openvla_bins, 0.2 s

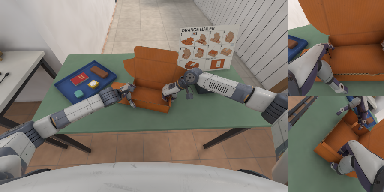R 149 28 712, 12 59 80, -98 -5 18, 2, tips 19 32 123, 18 51 120, 6 47 65, -10 46 60, -22 43 52. L -57 4 709, 48 46 75, 8 83 -56, 96, tips 15 25 116, 23 -116 117, 0 -124 115, -13 -119 114, -28 -116 93. Base. Head 0 55. Camera 1404, 0 -58 -82

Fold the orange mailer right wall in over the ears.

128 128 128 128 128 128 0 128 129 127 128 128 128 128 128 128 128 128 128 128 128 128 128 128 128 128 128 128 255 128 128 128 127 127 128 129 130 129 128 128 128 128 128 128 128 128 128 128 128
